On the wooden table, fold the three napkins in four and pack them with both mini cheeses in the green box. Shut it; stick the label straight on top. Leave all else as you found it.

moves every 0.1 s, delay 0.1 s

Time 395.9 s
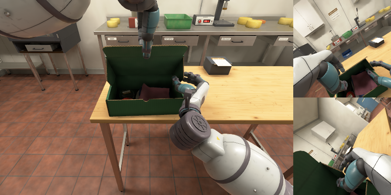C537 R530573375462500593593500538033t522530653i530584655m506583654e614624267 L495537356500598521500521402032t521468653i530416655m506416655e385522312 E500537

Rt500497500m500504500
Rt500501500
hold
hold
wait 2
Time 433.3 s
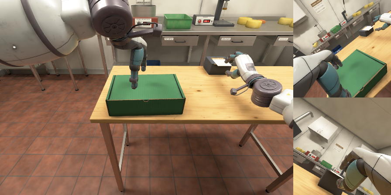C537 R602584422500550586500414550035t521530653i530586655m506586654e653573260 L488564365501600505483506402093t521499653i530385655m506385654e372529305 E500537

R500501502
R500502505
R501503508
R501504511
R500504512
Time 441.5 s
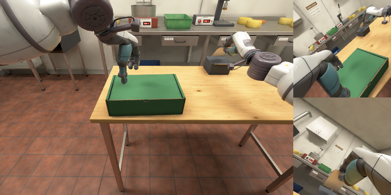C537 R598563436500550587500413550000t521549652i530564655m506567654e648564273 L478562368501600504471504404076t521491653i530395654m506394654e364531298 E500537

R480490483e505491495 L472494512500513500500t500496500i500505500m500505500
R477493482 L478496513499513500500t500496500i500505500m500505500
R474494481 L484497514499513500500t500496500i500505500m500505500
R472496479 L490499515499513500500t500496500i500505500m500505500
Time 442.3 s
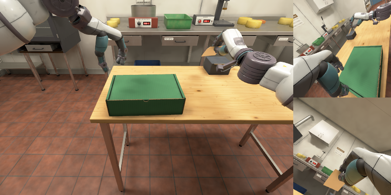C537 R577557419499550587499413550000t521549652i530564655m506567654e651561270 L464559379502600502437503423054t521481653i530407655m506406654e357535292 E500537

R469499477e498501503 L501506517499513501500t500496500i500505500m500505500
R468497478500499500500e497501505 L502506518500513500500t500496500i500505500m500505500
R467498478e496503506 L502506517500512500500t500496500i500505500m500505500
R467499478e495502508 L502506515500510501500t500496500i500505500m500505500
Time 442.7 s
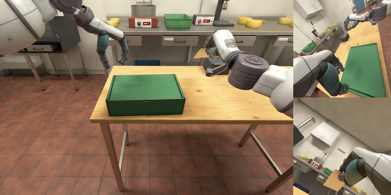C537 R563555409498550587499413550000t521549652i530564655m506567654e650561271 L464561386501600501422501437043t521476653i529413654m506412654e362537297 E500537

R467498478 L502506513500509501500t500496500i500505500m500505500
R468499479 L502506509500507501500t500496500i500505500m500505500
R467499480500499500500 L501503507500504500500t500495500i500505500m500505500
R466500480e489504514 L500501504500502500500t500495500i500505500m500505500
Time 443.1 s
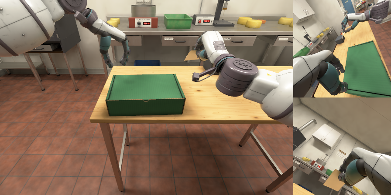C537 R549555400498550587499413550000t521549652i530564655m506567654e647563275 L465564392500600500414500448032t521472653i529419655m506418655e367539301 E500537

R467500480 Lt500495500i500505500m500505500
R467500480 Lt500495500i500505500m500505500
R466501480t503509497i499493497m500497499e485507518 Lt500495500i500505500m500505500
R466502481e482506520 Lt500495500i500505500m500505500
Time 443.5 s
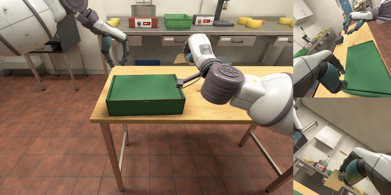C537 R535555391497550587499413550000t521549652i530564655m506567654e641566282 L465564393500600500413500450020t522466653i529425655m506425655e368539302 E500537

R465503481e480507521 Lt500495500i500505500m500505500
R465504481499499500500 Lt500495500i500505500m500505500
R465504482 Lt500495500i500506500m500505500
R466504484e475510521 Lt500495500m500505500
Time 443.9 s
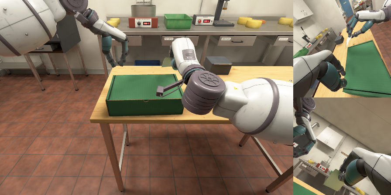C537 R520556382497550587498413550000t522549652i530564654m506567654e633569290 L465564393500600500413500450008t522460653i529431655m506431655e368539302 E500537

R468505486e474508521 Lt499495500
R471505489e475508519 Lt499495500
R473505491e476507517 Lt500495500
R476504493 Lt500495500
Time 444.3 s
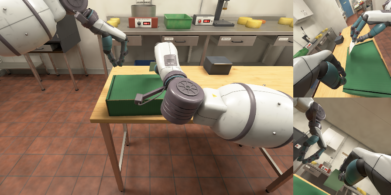C537 R507558376496550586498414550000t522549652i530564654m506567654e622573299 L465564393500600500413500450000t521454653i529436655m506436655e368539302 E500537

R479505495 Lt500496499i500503499m500501499
R482507497 Lt501487495i500509496m500504497
R485506498 Lt502485495i500511496m500505498
R488505498 Lt501491497i500506497m500502499
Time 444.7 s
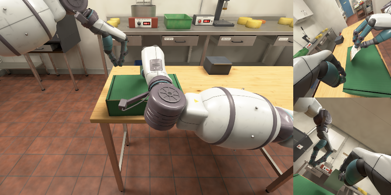C537 R497560374496550586498414550000t522549652i530564654m506567654e613577304 L465564393500600500414500450000t521450653i530436655m506437654e368539302 E500537

R491504499e493499505 Lt501499500i500502500m500499501
Re497498503 Lt500500499i500501499
R499500500
Li500502499
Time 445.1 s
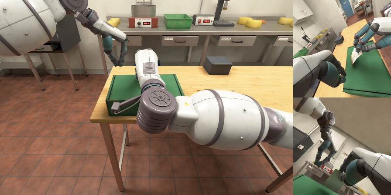C537 R493561373496550586498413550000t522549652i530564654m506567654e610578306 L465564393500600500413500450000t521450653i530436655m506437654e368539302 E500537

hold
hold
R500501500
R500502501
R500503502500501499500
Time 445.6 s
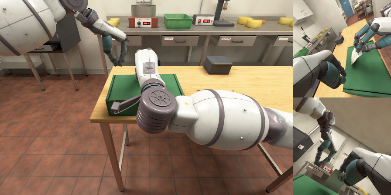C537 R493562373496550586498414550000t522549652i530564654m506567654e610578306 L465564393500600500413500450000t521451652i530436654m506437654e368539302 E500537

R500504503 Lt501497500i499502499
R499506502500501500500
R500508501
R500509500
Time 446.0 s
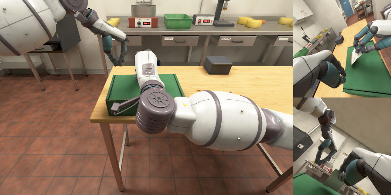C537 R493563374498550586498414550000t522549652i530564654m506567654e609579306 L465564393500600500414500450000t521451653i530436654m506437654e368539302 E500537

R500509500
R500508498
R500507496e500501499
R500506494
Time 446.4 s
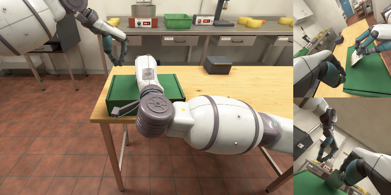C537 R493567374498550586499414550000t522549652i530564654m506567654e609581305 L465564393500600500413500450000t521450653i529435654m506437654e368539302 E500537

R500506494
R500507494
R500507495
R500507496
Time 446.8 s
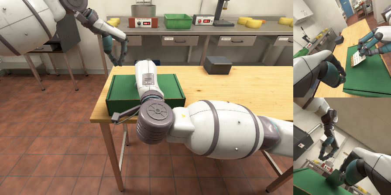C537 R493570371498550586499413550000t522549652i530564654m506567654e609583304 L465564393500600500413500450000t521450653i529435654m506437654e368539302 E500537

R500508496
R500508496
R500507497e500501499
R501506497
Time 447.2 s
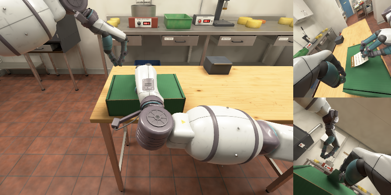C537 R493573370498550586499414550000t522549652i530564654m506567654e610585303 L465564393500600500413500450000t521450653i529435654m506437654e368539302 E500537

R501505498 Lt501498499
R500504498
hold
R500501500 Li500502500
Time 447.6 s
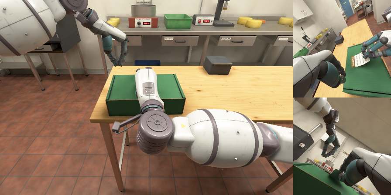C537 R493575368498550586499414550000t522549652i530564654m506567654e610586303 L465564393500600500413500450000t521450653i529435654m506437654e368539302 E500537

R500501500
hold
hold
R499500500500501500500
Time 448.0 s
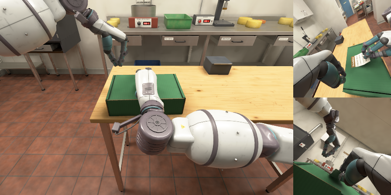C537 R493576368498550586499414550000t522549652i530564654m506567654e610586303 L465564393500600500413500450000t521451653i530436655m506437654e368539302 E500537

R499500500500502500500
R498500500500502500500
R498500500500502500500
R498499500500502500500
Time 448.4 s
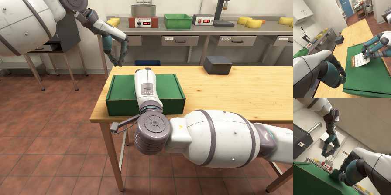C537 R493576368500550586500414550000t522549652i530564654m506567654e608586303 L465564393500600500414500450000t521451653i530436655m506437654e368539302 E500537

R498499499500502500500 Li500502499
hold
R500501500
hold
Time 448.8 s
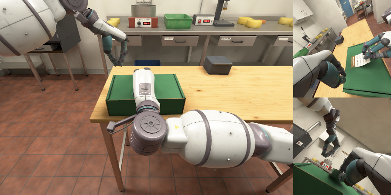C537 R493575368502550586501414550000t522549652i530564654m506567654e606587304 L465564393500600500413500450000t521451653i530436655m506437654e368539302 E500537

hold
L503500499
L507500499
L511501499e505496504
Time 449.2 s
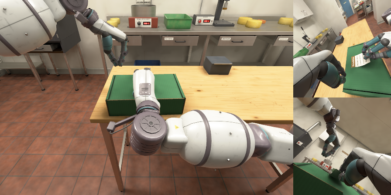C537 R493576368502550586501414550000t522549652i530564654m506567654e606587304 L466564393500600500414500450000t521451653i530436655m506437654e369539302 E500537

L514502499
L517502498
L519504497
L520505497i500503499
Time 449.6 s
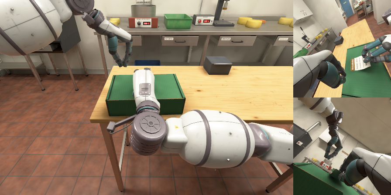C537 R493576368502550586501414550000t522549652i530564654m506567654e606587304 L471565392500600500414500450000t521451653i530436655m506437654e371538304 E500537

L520506497
L519507497
L519508497i500502499e507499505
L518508497
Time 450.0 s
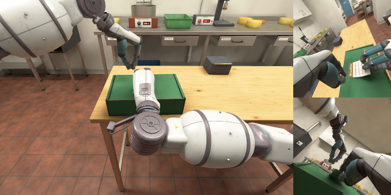C537 R493576368502550586501414550000t522549652i530564654m506567654e606587304 L480567391500600500413500450000t521451653i530436655m506437654e374540307 E500537

L517508496
R500499500 L518509496
L518511496
Rt502508498m500496498 L515513496
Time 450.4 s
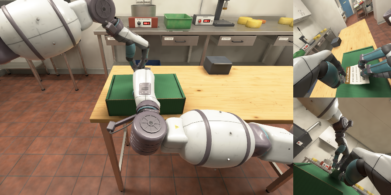C537 R493575368502550586501414550000t522549652i530564654m506567654e606587304 L487570389500600500414500450000t521451653i530436654m506437654e378540309 E500537

L512514497
L508514498
L504513499
L500511500
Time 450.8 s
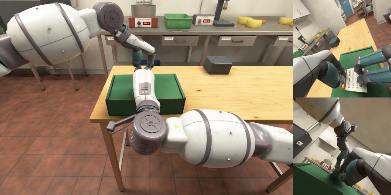C537 R493575368502550586501414550000t522549653i530564654m506566654e606587304 L493576388500600500414500450000t521451653i530436654m506437654e380542310 E500537

L499508500
L500504500
hold
Lt502487496i499509497m500503498
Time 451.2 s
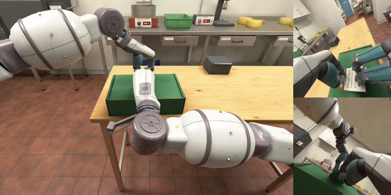C537 R493575368502550586501414550000t522548653i530564654m506566653e606587305 L493579388500600500414500450000t521451652i530436654m506437654e380544310 E500537

Lt503475490i499517493m500507496
Rt502506498i500495498m500498499 Lt504469486i499521490m500509495
Rt501502500i500498500m500499500 Lt505471487
Rt500499500i500501500m500501500
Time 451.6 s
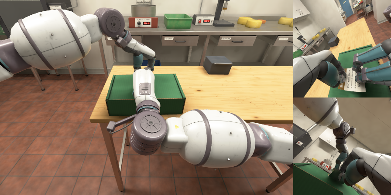C537 R493575368502550586501414550000t522548653i530564655m506566653e606587304 L493579388500600500414500450000t520447652i530437654m506439653e380544310 E500537

hold
Rt500499500m500501500
Rt500499500i500501500m500502500
Rt500497500i500503500m500504500
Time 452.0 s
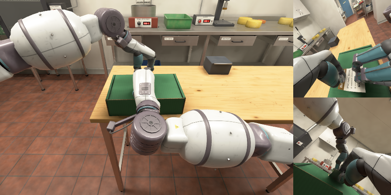C537 R493575368502550586501414550000t522547653i530566655m506567653e606587305 L493579388500600500413501450000t519447652i528437654m505440652e380544311 E500537

Rt500493500i500508500m500506500
Rt500491500i500508500m500506501 Lt505479491i501515493m501504498
Rt500492500 Lt504486494i501510495m501502499
Ri500503500 Lt503493497i501505498m501499501
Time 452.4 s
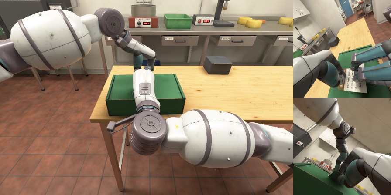C537 R493575368502550586501414550011t521541653i530572654m506572654e606587305 L493579388500600500414501450000t519447652i529437654m505440652e380544311 E500537

Rt500497500m500501500 Li499506498
Rt500499500 Lt504481492i499514494m501504498
Rm500501500 Lt505472487i499519491m501508496
Rt500501500
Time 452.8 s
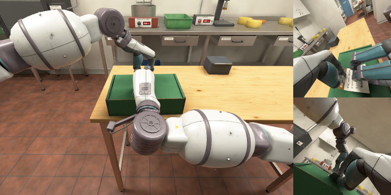C537 R493575368502550586501414550018t521536653i530575654m506575654e606587304 L493579388500600500414501450000t520447651i531437654m506439653e380544310 E500537

Rt500502500 Li500519491
Rt500503500 Lt507472488i503520491
R500499500t500503500
hold
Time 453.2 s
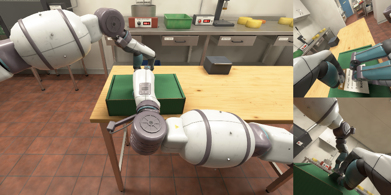C537 R493575368502550586501414550017t521538653i530575654m506575654e606587305 L493579388500600501414501450000t519447651i527437654m506439653e380544310 E500537

R500500497t500502500 Lt504480491i498514493m500505497
R500500493e500499499 Lt502487494i497509496m500503498
R499500488e499499500 Lt501495497i497504498m499500499
R499499485e499500500 Lt500502500i498499500m499498501
